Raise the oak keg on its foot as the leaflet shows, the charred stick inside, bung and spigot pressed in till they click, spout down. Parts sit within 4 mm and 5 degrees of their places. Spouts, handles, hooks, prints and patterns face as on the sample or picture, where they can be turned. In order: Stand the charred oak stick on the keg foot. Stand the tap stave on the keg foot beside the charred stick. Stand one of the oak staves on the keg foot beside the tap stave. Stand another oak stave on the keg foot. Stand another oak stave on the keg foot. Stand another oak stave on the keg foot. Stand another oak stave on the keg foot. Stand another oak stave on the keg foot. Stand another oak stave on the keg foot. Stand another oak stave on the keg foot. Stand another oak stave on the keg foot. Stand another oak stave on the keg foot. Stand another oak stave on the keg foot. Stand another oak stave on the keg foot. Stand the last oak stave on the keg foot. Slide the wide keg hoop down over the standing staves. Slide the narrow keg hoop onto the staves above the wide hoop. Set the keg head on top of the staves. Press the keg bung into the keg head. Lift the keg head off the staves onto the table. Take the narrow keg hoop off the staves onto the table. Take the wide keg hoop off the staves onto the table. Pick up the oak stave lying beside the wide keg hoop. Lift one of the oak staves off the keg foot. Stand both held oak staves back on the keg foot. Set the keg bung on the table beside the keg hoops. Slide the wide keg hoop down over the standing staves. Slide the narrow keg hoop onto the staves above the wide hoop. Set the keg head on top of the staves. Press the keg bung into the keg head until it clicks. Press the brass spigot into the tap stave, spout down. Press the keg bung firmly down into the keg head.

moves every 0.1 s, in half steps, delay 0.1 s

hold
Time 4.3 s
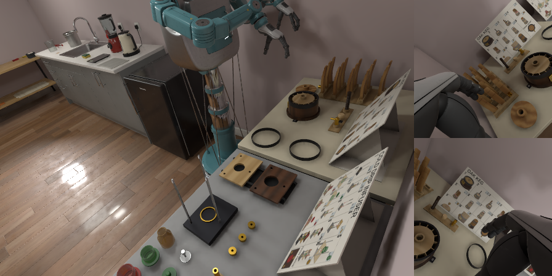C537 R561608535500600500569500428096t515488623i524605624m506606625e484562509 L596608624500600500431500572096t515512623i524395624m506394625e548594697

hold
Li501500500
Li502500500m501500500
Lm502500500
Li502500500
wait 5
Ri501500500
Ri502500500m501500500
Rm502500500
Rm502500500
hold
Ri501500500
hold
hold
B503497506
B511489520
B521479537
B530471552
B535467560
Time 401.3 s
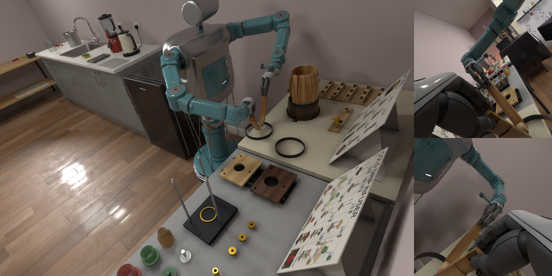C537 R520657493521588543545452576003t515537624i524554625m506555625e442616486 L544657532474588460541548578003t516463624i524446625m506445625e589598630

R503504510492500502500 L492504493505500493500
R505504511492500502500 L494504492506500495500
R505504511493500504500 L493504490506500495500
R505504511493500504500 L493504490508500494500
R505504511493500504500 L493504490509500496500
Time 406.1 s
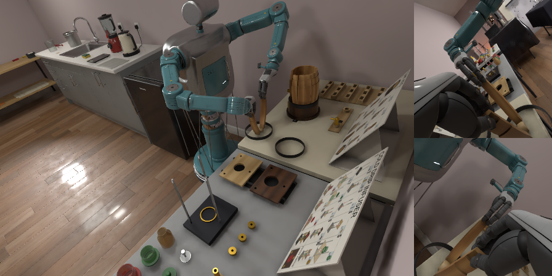C537 R521659495515594530547466581003t515537624i524554625m506555625e441613486 L542659530482594471545534583003t516463624i524446625m506445625e585585621

hold
hold
R499494503 L500494500
R499488503498500501500 L497488499502500499500
R499478503496500502500 L496478500504500498500
R498470505495500503500 L494470501505500497500
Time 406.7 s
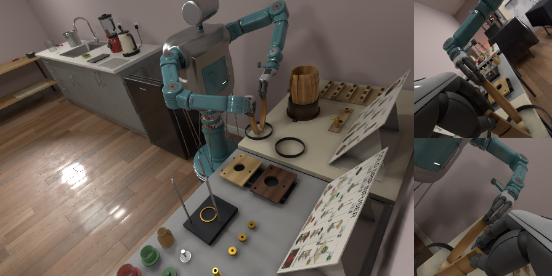C537 R521657495515594529548467582003t515537624i524554625m506555625e441611485 L542657530483594471545533583003t516463624i524446625m506445625e584582620

R498462505493500504500 L496464500507500496500
R497460508491500504500 L493458499508500494500
R499460507493500504500 L493460499508500494500
R498466505495500503500 L494466501507500496500
R499476503496500502500 L497476499
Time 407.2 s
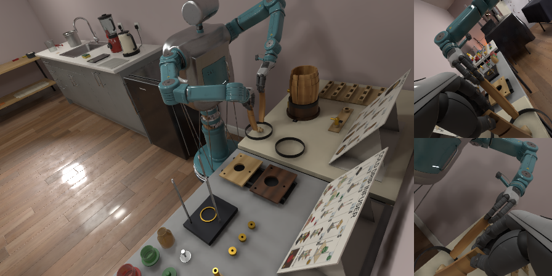C537 R520647496512597523549474583003t515537624i524554625m506555625e439605485 L540647530487597478546526585003t516463624i524446625m506445625e577568618

R499484503497500504500 L500484500502500499500
hold
hold
hold
R500498500 L499498498
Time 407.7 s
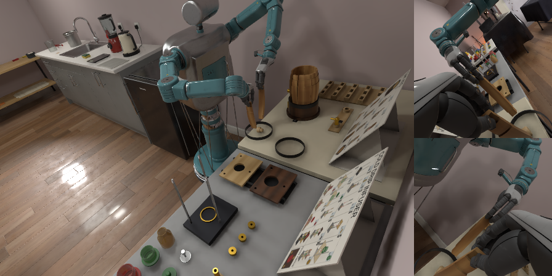C537 R520644497510597521549477584003t515537624i524554625m506555625e439603485 L540644530487597479546525585003t516463624i524446625m506445625e576565618

R500488500499500498500e499492503 L500488500e496488500
R498470501e499482507 L498470501e490470503
R499454503e501472511 L498454501499500498500e484454504
R499448503e505470511 L498448501e481448503
R500452500e505470511 L500452500e483450502
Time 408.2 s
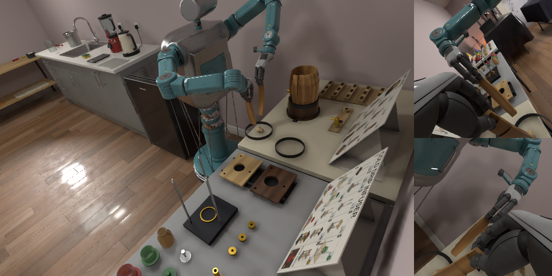C537 R520636497511597521549476584003t515537624i524554625m506555625e439598486 L540636531488597479547525585003t516463624i524446625m506445625e572557619

R502456499e506470513 L502456499e485454501
R502462499e508470512 L500464500e488460499
R502474499e508474512 L500474500e494470496
Re506490508 L502492499501500502500e497486495
Le498496496
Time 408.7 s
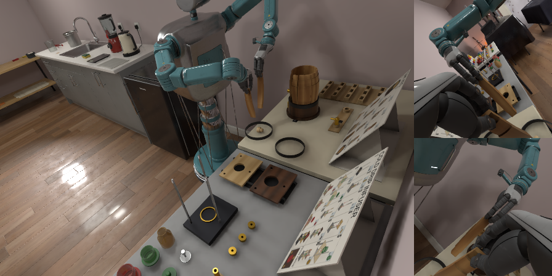C537 R520628497511597521549476584003t515537624i524554625m506555625e441592489 L540628530487597479547525585003t516463624i524446625m506445625e570547618

R500504500
hold
hold
L501498506502498499500
L503500510504496498500
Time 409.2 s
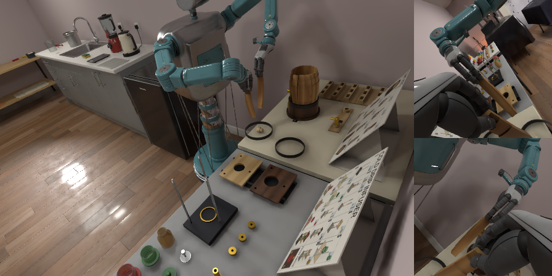C537 R520628497511597521549476584003t515537624i524554625m506555625e441592489 L540628531488597479546524585003t516463624i524446625m506445625e569547618

L504500521505492497500
L504502531506486495500
L507504541509482496500
L511504548511480495500
L511504548513478494500
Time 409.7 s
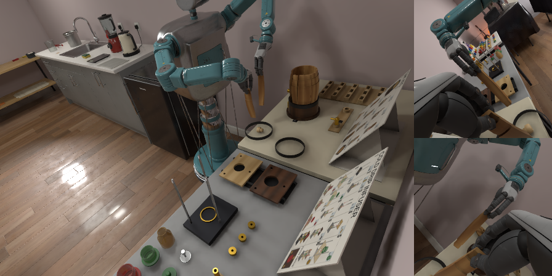C537 R520628497511597521549476584003t515537624i524554625m506555625e441592489 L542629540494599485535516592003t516463624i524446625m506445625e567540623

L507502532509484496500
L502500513
hold
L500500500
hold
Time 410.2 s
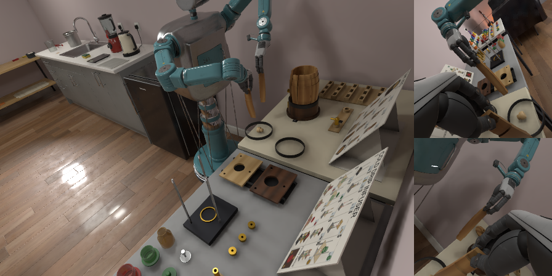C537 R520628497511597521549476584003t515537624i524554625m506555625e441592489 L543629544496599488529512595003t516463624i524446625m506445625e565537624

B500499501
B503492506
B509479517
B515465528
B519455537
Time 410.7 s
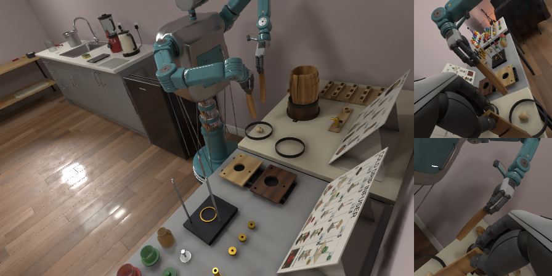C537 R523628492510597521545477586003t515537624i524554625m506555625e444592480 L543629540497599488525512596003t516463624i524446625m506445625e561537621

B522449541
B522449542
B520453539
B517461532
B512473522
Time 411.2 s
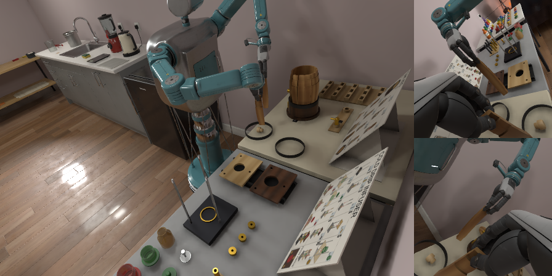C537 R531628475506597523532476592003t515537624i524554625m506555625e454592453 L544629526499599488510512599003t516463624i524446625m506445625e550537610

B505488510
hold
hold
hold
hold
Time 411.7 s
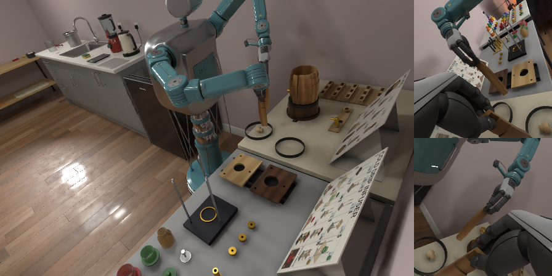C537 R532628475506597523530477592003t515537624i524554625m506555625e456592450 L544629525499599488508512599003t516463624i524446625m506445625e548537608

hold
hold
hold
L499500498
L494500492
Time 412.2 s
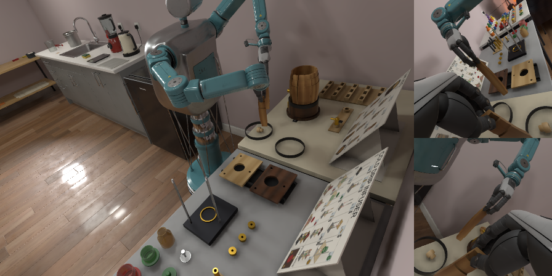C537 R532628474506597523530476592003t515537624i524554625m506555625e456592450 L544629525499599488509512599003t516463624i524446625m506445625e548537608

L488500486502498499500
L483500479
L481500476503496501500
L480500478503494501500
L481496480502494499500e484492477
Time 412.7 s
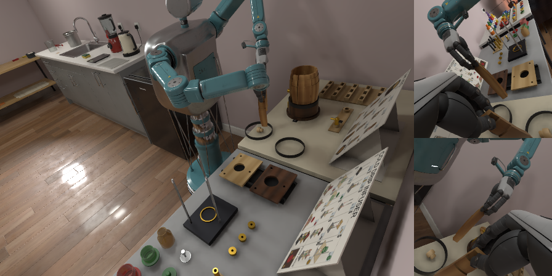C537 R532628474506597523530476592003t515537624i524554625m506555625e456592450 L540629520499599490506510599003t516463624i524446625m506445625e545535601

L486496485502492499500e489496483
L490498489504492500500e499502494
L493498495504492500500e518516509
L492500502504490500500e548544530
L494502510503492501500e572574547
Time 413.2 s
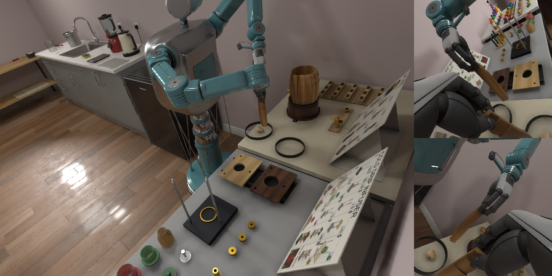C537 R532628474506597523530476592003t515537624i524554625m506555625e456593450 L537629518500600493498507600003t516463624i524446625m506445625e548539602

L499502516503492501500e575592552
L502504521504492500500e565598550
L503506528504494500500e553600548
L503506534504496500500e540592549
L504508540e528582544
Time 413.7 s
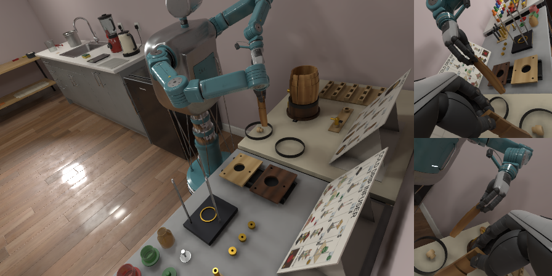C537 R532628474506597523530476592003t515537624i524554625m506555625e456592450 L537630524500600497492503600003t516463624i524446625m506445625e564564615

L503510543504498500500e520576544
L503508541504500500500e512562543
L502508539503502501500e504550536
L500504531e502534535
L499504521503502501500e502520521
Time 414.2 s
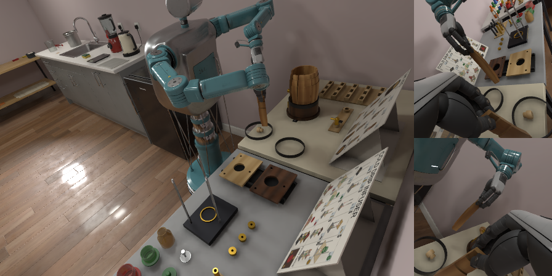C537 R532628474506597523530476592003t515537624i524554625m506555625e456592450 L538632535500600499492501600003t516463624i524446625m506445625e567579626

L500500509e500510504
Le501504502
hold
L500500500
hold
